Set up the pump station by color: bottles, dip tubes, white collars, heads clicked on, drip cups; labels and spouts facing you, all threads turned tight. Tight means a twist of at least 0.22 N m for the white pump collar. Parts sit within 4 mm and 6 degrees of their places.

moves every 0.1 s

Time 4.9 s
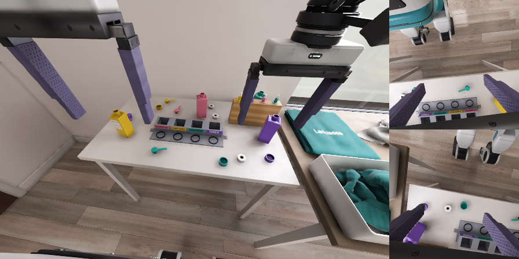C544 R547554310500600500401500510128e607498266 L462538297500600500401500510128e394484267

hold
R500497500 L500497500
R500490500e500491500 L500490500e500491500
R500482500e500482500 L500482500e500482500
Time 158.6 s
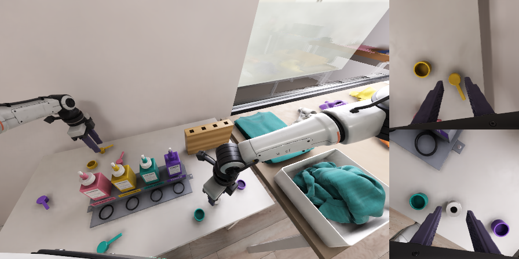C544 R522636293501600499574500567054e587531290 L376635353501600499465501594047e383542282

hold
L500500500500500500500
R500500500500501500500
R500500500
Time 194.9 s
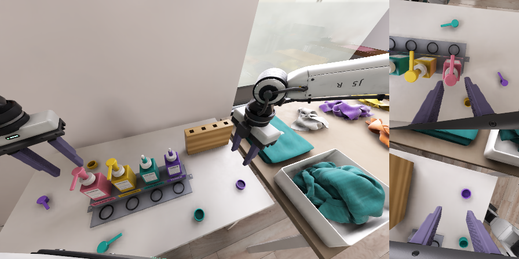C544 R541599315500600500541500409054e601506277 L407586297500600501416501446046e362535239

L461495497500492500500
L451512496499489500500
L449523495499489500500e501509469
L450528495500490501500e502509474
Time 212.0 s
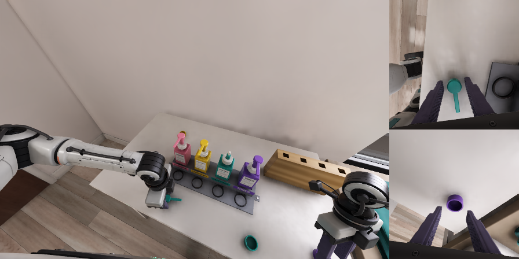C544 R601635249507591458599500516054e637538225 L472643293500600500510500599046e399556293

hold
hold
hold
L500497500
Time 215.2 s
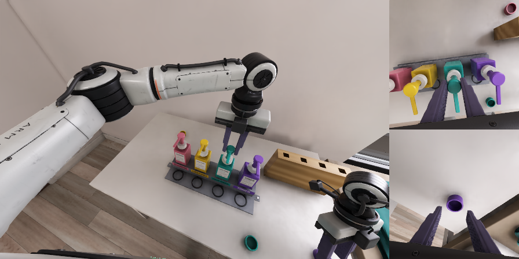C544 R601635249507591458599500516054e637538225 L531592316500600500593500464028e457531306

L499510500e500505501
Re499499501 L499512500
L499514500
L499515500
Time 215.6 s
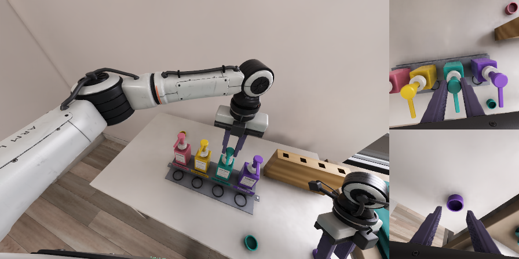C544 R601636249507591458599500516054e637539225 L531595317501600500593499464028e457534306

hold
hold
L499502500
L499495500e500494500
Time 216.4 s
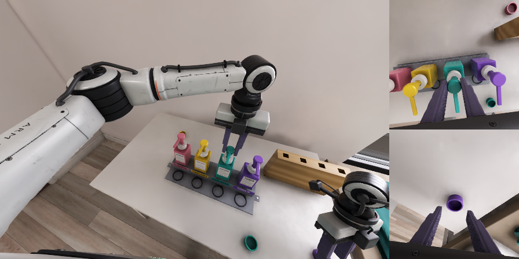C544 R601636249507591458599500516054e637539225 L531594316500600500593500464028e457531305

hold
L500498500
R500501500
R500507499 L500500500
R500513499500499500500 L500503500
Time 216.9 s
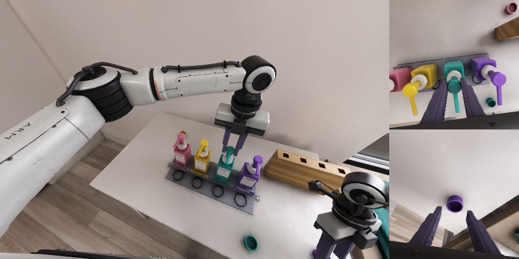C544 R601637249507591458599500516054e637539226 L531594316500600500593500464028e457531305

R500515500 L500505500
R500513500 L500504500
R500507500 L500502500
R500502500
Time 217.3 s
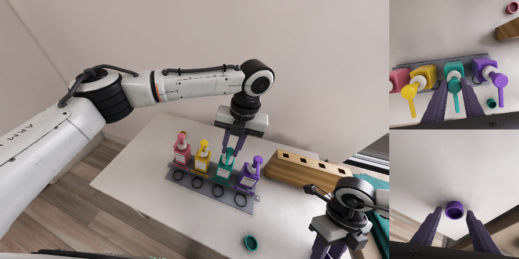C544 R601642249507591458599500517054e636540229 L531595316500600500593500464028e457532306

hold
hold
R500500500500500500482 L500501500500500500518
hold
hold
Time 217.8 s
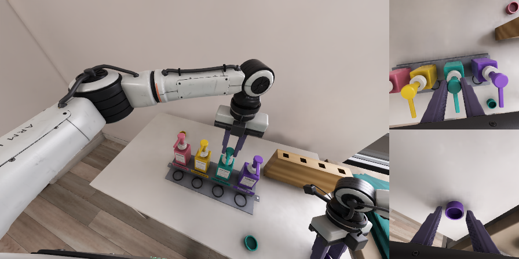C544 R601642249507591458599500517053e636540229 L531595316500600500593500464028e457532306

hold
hold
hold
R500498501500500500497 L500498500
R500488501 L500489500
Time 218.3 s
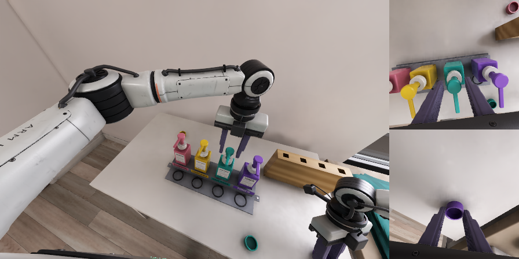C544 R601642249507591458599500517039e636540228 L531595316500600500593500464046e457532306

R499475501500499500500 L498479501500498500500
R494460503500493500500 L493475508499489501500
R488451507500486500500 L486478517497478501500
R480452513499476500500 L480488524495468500500
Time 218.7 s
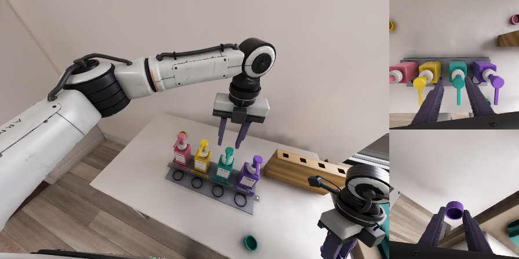C544 R598626251511591460596500528038e637537225 L528586320499600498598500480046e456528306

R472458518499466500500 L476498530494461500503
R467469522499460499500 L475504532493458499500
R464481524499457500500e474488571 L476504532494458498504
R462489526499456500500e467488570 L476504532495458497500e478504503
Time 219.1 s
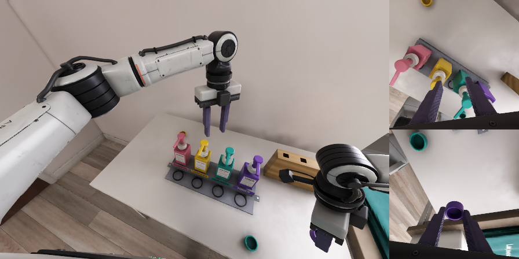C544 R584611260532591473565500576038e630533250 L518586334505599489591500542050e448530307

R462493526500456500500e461491563 L477504533495458496500e477503502
R461496526500457501500e458494553 L477504534496459496500
R460499527499457501500e458494545 L477504534497459495500
R460503528499457501500 L477504534498458494500
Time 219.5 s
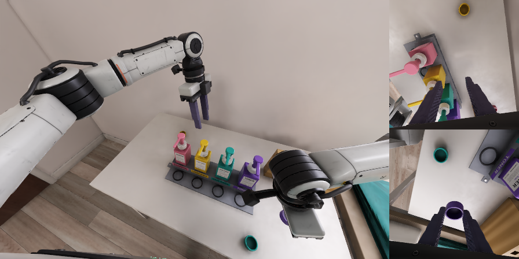C544 R569609271542591495511500599038e611530275 L509587347517598489554500584050e437532308

R460509529500458501500 L477504535498458494503
R463522530500460501500 L477505536499458494500
R468534531500463500500 L477507537500458494504
R477544527501473500500 L476514538502458494500
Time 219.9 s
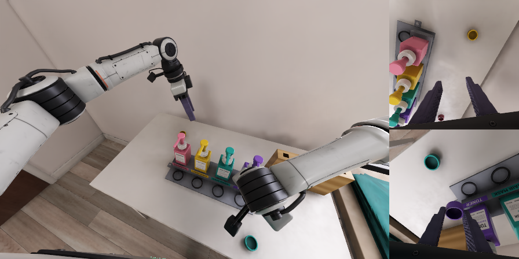C544 R551618286536591523444501583038e596534286 L497590365531595505484500599054e426536307

R488548522501483501500 L475522537503459494500e477509495
R496541514500491501500 L477534533503463495500e481512494
R501529508500497501500 L480542529503469496500e490518496
R502515504 L485550522502476497500e498524497
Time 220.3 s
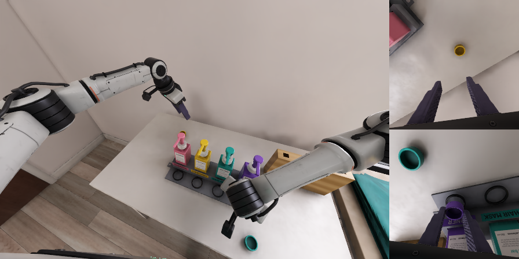C544 R548636293531590529431500572038e593542288 L487604380529592526433500575054e419542305

L488553515502482498500e501524497
L493555509502489499500e505525497
L496552506502494500500e509523498
L498541503501497500500
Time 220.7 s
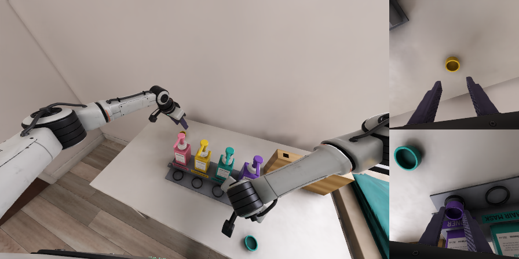C544 R548637293531591529431500572038e593543287 L483625385525591533421500561054e421553304

L499527501
L500514500
hold
hold
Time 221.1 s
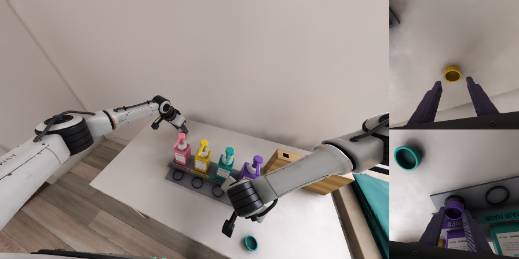C544 R548637293531591529431500572038e593543287 L483636385525591534420500559054e423557303

hold
R500504500
R500508500
R500509500
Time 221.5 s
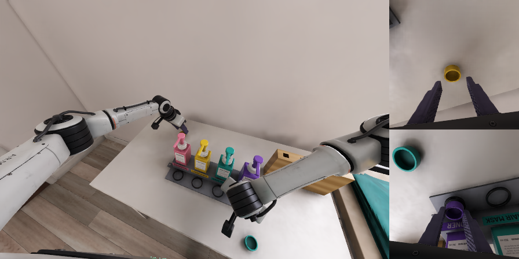C544 R548639293531591529431500572038e593544287 L483636385525591534420500559054e423557303

R500507500
R500504500
hold
hold
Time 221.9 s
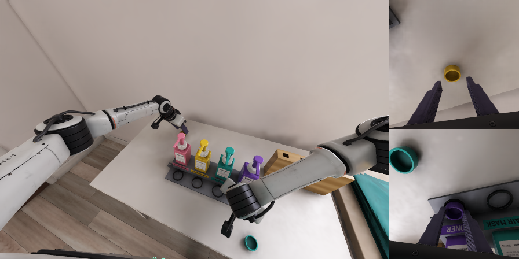C544 R548641293531591529431500572038e593545287 L483636385525591534420500559054e423557303

L500507499500499500500
L500514499
L500515499
L500513500
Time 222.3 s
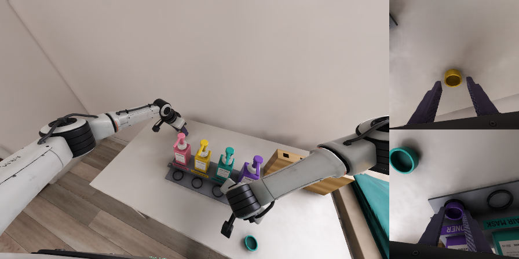C544 R548641293531591529431500572038e593545287 L483640385525591534419500559054e424559302

L501507500
hold
hold
hold
R500501500500500500518 L499500500500500500482
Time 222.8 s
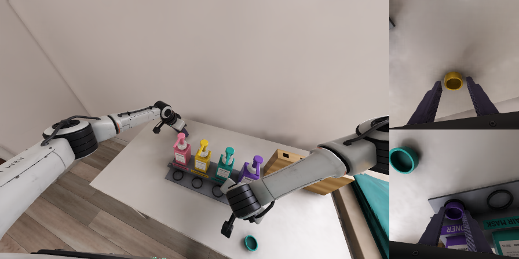C544 R548641293531591529431500572038e593545287 L483642385525591534419500559054e425560302

hold
hold
hold
R500500500
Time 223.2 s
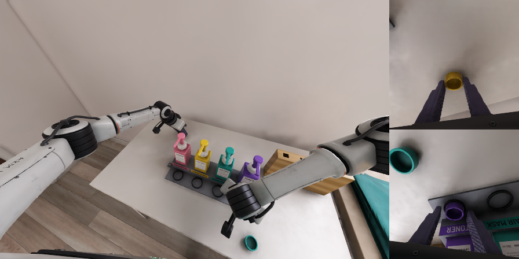C544 R548641293531591529431500572056e593545287 L483642385525591534419500559039e425560302

hold
R499498500 L500499499500500500496
R499487498 L498490496
R499474496 L494481492502499499500
R498462495 L485479482504498497500
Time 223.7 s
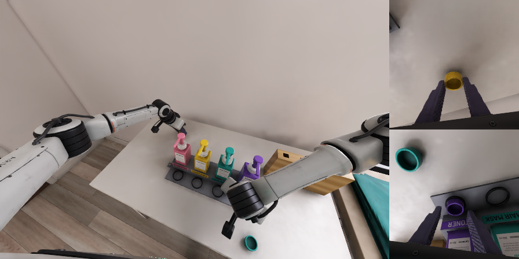C544 R548635292530591529431500572056e594542287 L482638383525590536419499558039e420558302

R497455494 L478482470506498495500
R496449495499500501500e504464497 L473484461506497495500
R496444495498500501500e508461494 L471485455506496495500
R497442497498500501500e510463490 L471485451505496496500e449491463
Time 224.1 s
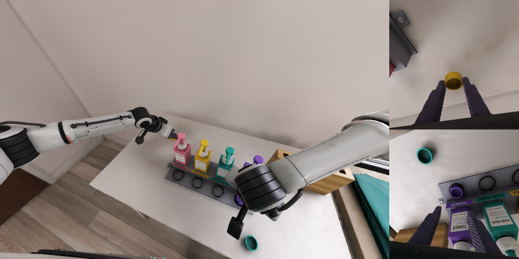C544 R546612290529591528431499572056e596527286 L470630367529584546416499554039e394555290

R497442501497500502500 L473487448503496498500e457490463
R498445509495500505500 L482489445501495499500e467492467
R500451519492501508500 L491490443500495499500
R512463527490501510500 L504493443498496500500
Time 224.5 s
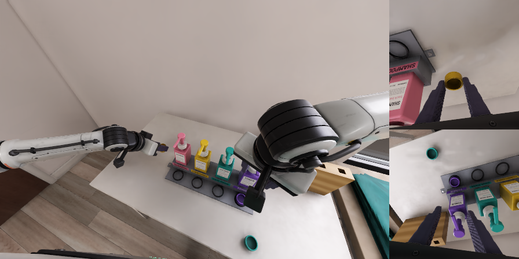C544 R545588294521595521431499572056e605515277 L462624343527581551412500547039e378552275

R528477531489500510500 L517496446497496501500
R541492531490500509500 L530502451496496502500
R548505529493500508500 L540509457495497503500
R549515529495500505500 L546514463494497503500e546527537
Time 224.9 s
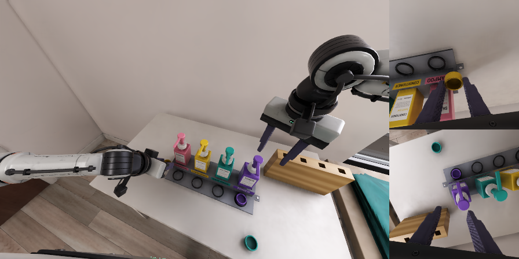C544 R561583306507600507431500572056e621521263 L473624321523584548409500542039e384558279

R547521529497500503500 L549515467494497503500e555528536
R544525531498500502500 L550517474494498503500e560528530
R541528532498500502500 L551520481494498502500e561526522
R533525528498500502500 L542519493495499501500e548518513
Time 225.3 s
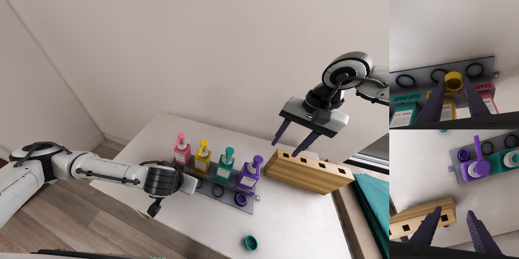C544 R581593320501600501431500572056e625528259 L495632309517589542408499538039e410571293

R523519520499500501500 L527515506497500501500
R512511512500500500500 L513509510499500500500
R504505505 L505504505
hold
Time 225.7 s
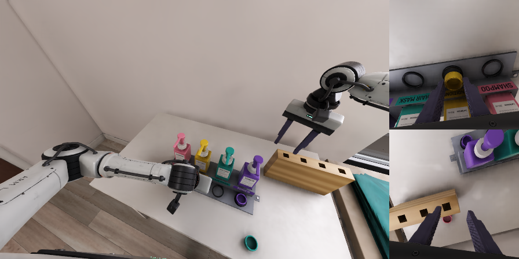C544 R588599325500600499431500572056e624530260 L503637311515591539407500538039e418573294

hold
hold
L500503500
L500507500
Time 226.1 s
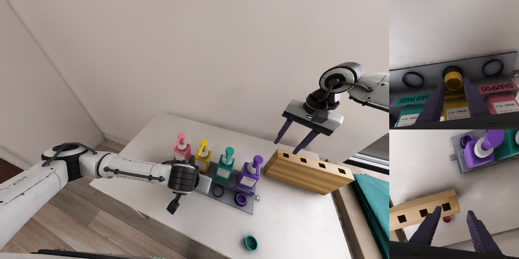C544 R588599326500600500431500572056e624530260 L503637311516591539407500538039e418574294

L500509500
L500508500
L500505501
hold
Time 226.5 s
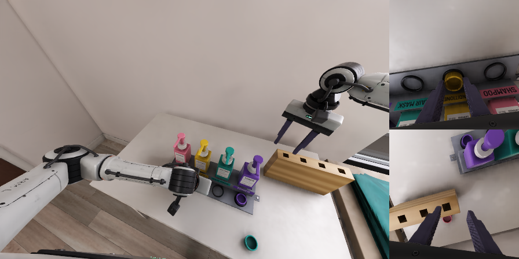C544 R588599326500600500431500572056e624530260 L504640311516591539407500538039e418575294

hold
L500499502
L500494502
L500490501
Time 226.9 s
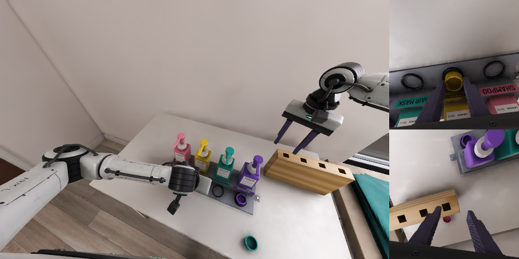C544 R588599325500600500431500572056e624530260 L503638311516591539407500538039e418574294

L500491500
L499495500
hold
hold
hold
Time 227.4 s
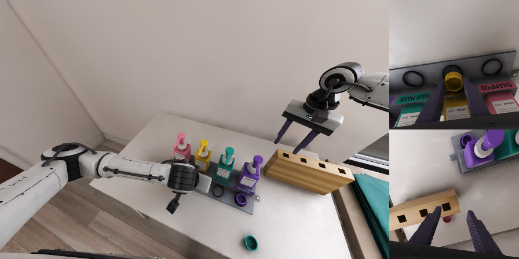C544 R588599326500600500431500572056e624530260 L503636311516591539407500538039e418573294

L501504500
L502509499
L501511499
L500509500
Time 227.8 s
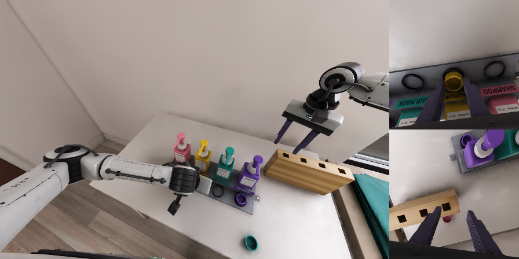C544 R588599326500600500431500572056e624530260 L504639311516591539407500538039e419575294

L500505500
hold
hold
L501499500
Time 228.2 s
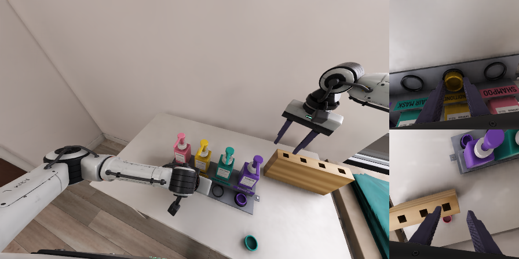C544 R588599326500600500431500572056e624530260 L504640311516590540407499538039e418575293

L501495500e501495503
L501491501e500493504
L500490500
L499494500
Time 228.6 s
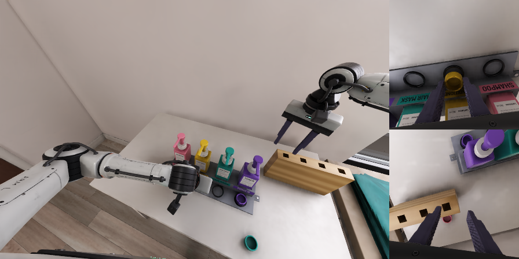C544 R588599326500600500431500572056e624530260 L504636311516591539407500538039e419573295

hold
hold
hold
L492492499499500500500
L481486498498500501500
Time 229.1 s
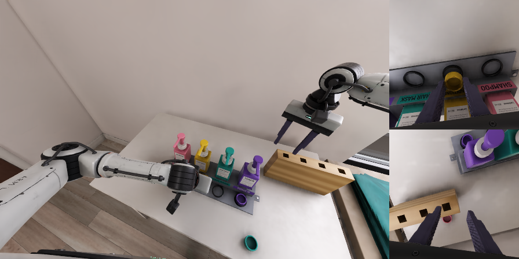C544 R587599325500600500431500572056e624530260 L502635311516591539407500538039e417573294

L463491497497500501500
L448500496496500502500
L441506495495500502500e446482476
L440509494494500502500e449478472
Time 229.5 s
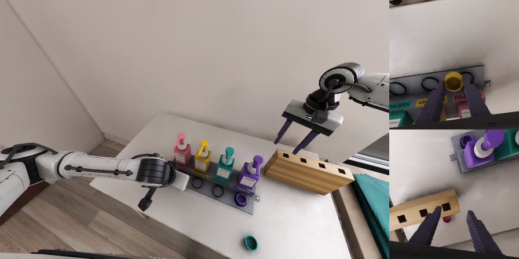C544 R588599326500600500431500572056e624530260 L482634309514593534407500538039e397566287

L441510494494500502500
L444510495495499502500
L457512496496499502500
L472515497497500502500
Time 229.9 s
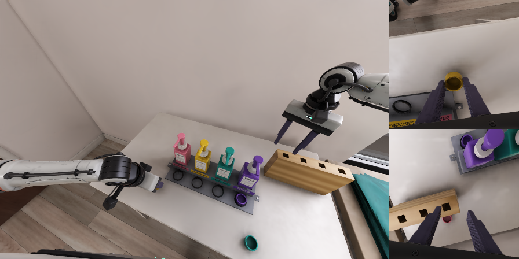C544 R588599326500600500431500572056e625530260 L458638307511596526407501537039e379558273

L486514499
L496511500
L500506500
hold
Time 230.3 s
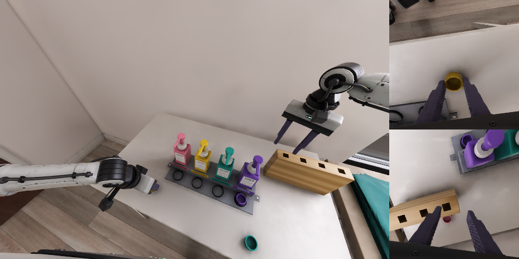C544 R588599326500600500431500572056e624530260 L454642307510596526407500538039e377558271

hold
L500504500500500500517
hold
hold
hold
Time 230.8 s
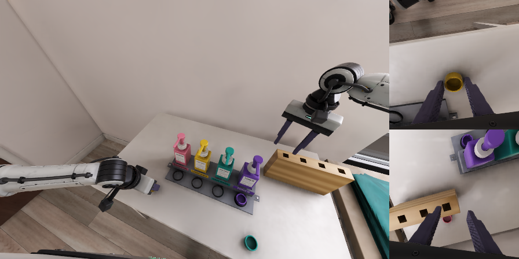C544 R587599326500600500431500572056e624530260 L454643307510596526407500538055e377558271

hold
hold
hold
hold
L501489500
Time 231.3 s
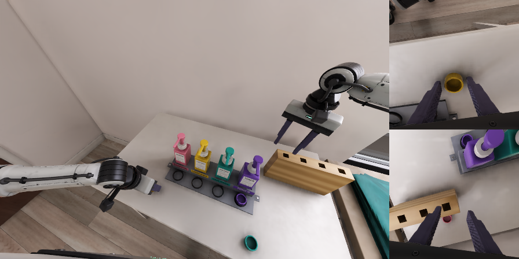C544 R588599326500600500431500572056e624530260 L454643307510596526407500538056e377558271

L501479500501502499500
L500478500505510497500
L500483500509517496500
L500494500509516495500
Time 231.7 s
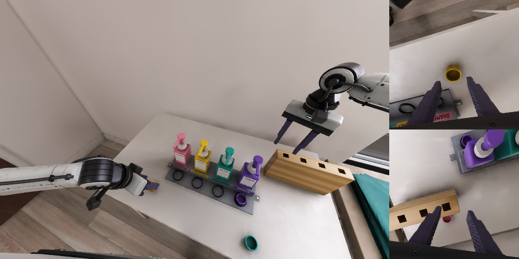C544 R588599326500600500431500572056e624530260 L455634307520593532415500553056e373553266

L501504499506513496500
L500505499503507498500
hold
hold
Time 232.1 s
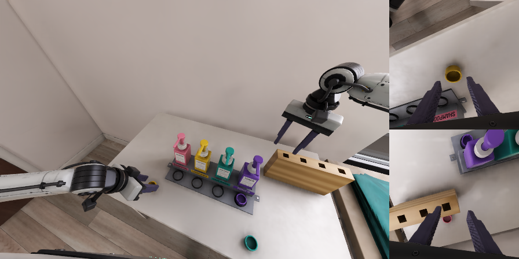C544 R588599326500600500431500572056e624530260 L455636307525591534420500560056e370551261

hold
L501507501
L501514501
L500515501
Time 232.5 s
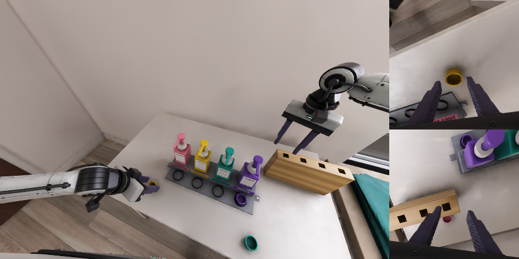C544 R588599325500600500431500572056e624530260 L455640307525591533420500560056e371553261

L499513501
L500508499
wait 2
L500500500500500500480
hold
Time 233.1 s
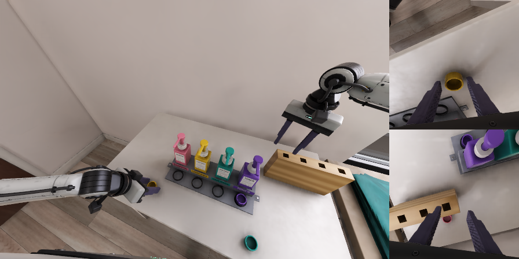C544 R588599326500600500431500572056e624530260 L455642307525591534420500560056e371555262

hold
hold
L500498500
L502490500
